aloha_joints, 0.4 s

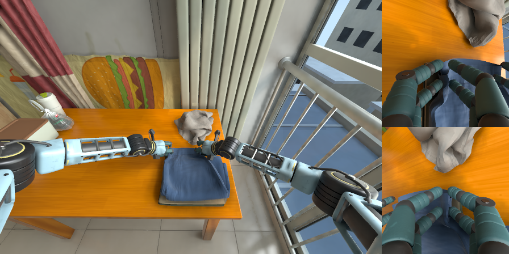R joints 57 33 -80 83 49 -35 160, 608 -50 65, 55 44 -71, -1 -84 -54, 7, tips 19 -12 131, 19 11 131, -19 12 131, -19 -12 131. L joints 83 39 -116 87 -115 21 -16, 601 118 65, 51 -40 -76, 0 -88 47, 7, tips 19 12 131, 19 -11 131, -19 -12 131, -19 13 132. Torso joints 688. Base. Head 0 42. Camera 138 0 645, 74 0 -67, 0 -100 0
[1.456, 0.682, -2.019, 1.514, -2.004, 0.372, -0.273, 0.06, 0.019, 0.012, 0.131, 0.019, -0.011, 0.131, -0.019, -0.012, 0.131, -0.019, 0.013, 0.132, 0.987, 0.569, -1.391, 1.452, 0.848, -0.615, 2.786, 0.06, 0.019, -0.012, 0.131, 0.019, 0.011, 0.131, -0.019, 0.012, 0.131, -0.019, -0.012, 0.131, 0.688, 0.000, 0.000, 0.000, 0.001, 0.732]

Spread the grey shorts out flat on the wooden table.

[1.455, 0.684, -2.022, 1.512, -2.000, 0.368, -0.279, 0.17, 0.019, 0.018, 0.131, 0.019, -0.018, 0.131, -0.019, -0.018, 0.131, -0.019, 0.018, 0.131, 0.960, 0.571, -1.354, 1.452, 0.849, -0.626, 2.755, 0.17, 0.019, -0.018, 0.131, 0.019, 0.018, 0.131, -0.019, 0.018, 0.131, -0.019, -0.018, 0.131, 0.689, 0.000, 0.000, 0.000, 0.001, 0.733]
